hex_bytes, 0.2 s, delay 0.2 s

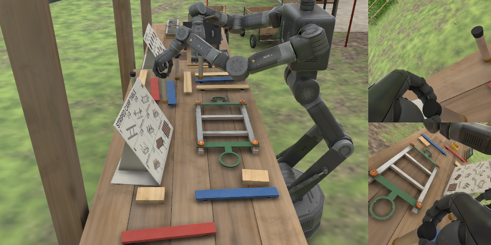R 81 667 1877, 1 100 0, 0 0 -100, 21, tips 15 29 124, 24 66 125, 6 66 125, -10 43 56, -22 42 51. L -107 702 1662, 1 100 0, 99 -1 17, 22, tips 15 -29 124, 24 -66 125, 7 -67 125, -10 -43 56, -22 -41 51. Base. Camera 1717, -1 51 86, 100 1 0

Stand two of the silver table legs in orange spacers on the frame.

81A8167F1800800800EEE8008008008008008008008008008008008008008008007E78167F1806806800EE280080080080080080080080080080080080080080080063C94A800
